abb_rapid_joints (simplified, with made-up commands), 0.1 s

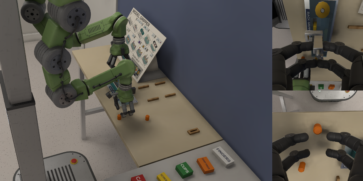R joints -11 -25 20 104 138 122 58, 332 -149 40, 0 0 -100, 0 100 0, 31, tips 18 -23 131, 18 24 131, -18 23 131, -18 -23 131. L joints -19 -20 39 95 137 142 -32, 390 40 147, 0 -21 -98, 100 0 0, 11, tips 19 14 131, 18 -13 131, -18 -6 128, -18 6 128. Torso joints 818. Base. Camera -173 -1188 1050, 38 70 -60, 90 -42 8
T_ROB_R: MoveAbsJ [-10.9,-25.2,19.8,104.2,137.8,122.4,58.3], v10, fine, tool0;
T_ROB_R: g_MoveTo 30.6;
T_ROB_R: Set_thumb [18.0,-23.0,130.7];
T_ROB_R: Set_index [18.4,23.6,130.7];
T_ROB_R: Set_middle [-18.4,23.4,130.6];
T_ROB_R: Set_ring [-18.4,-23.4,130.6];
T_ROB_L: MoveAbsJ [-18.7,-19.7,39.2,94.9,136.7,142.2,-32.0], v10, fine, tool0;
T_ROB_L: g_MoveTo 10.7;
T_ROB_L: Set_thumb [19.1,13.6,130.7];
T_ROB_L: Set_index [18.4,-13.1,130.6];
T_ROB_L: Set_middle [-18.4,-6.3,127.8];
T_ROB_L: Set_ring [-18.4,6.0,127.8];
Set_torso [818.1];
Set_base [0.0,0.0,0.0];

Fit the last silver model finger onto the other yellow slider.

T_ROB_R: MoveAbsJ [-10.9,-25.3,19.5,104.2,138.0,121.9,58.6], v20, fine, tool0;
T_ROB_R: g_MoveTo 30.7;
T_ROB_R: Set_thumb [18.0,-23.1,130.7];
T_ROB_R: Set_index [18.4,23.8,130.6];
T_ROB_R: Set_middle [-18.4,23.1,131.1];
T_ROB_R: Set_ring [-18.4,-23.5,130.5];
T_ROB_L: MoveAbsJ [-18.6,-19.7,39.1,94.9,136.7,142.1,-32.0], v10, fine, tool0;
T_ROB_L: g_MoveTo 0.0;
T_ROB_L: Set_thumb [19.0,7.4,127.4];
T_ROB_L: Set_index [20.4,-1.1,123.6];
T_ROB_L: Set_middle [-18.4,-1.3,124.8];
T_ROB_L: Set_ring [-18.4,1.0,124.8];
Set_base [0.2,0.1,0.0];
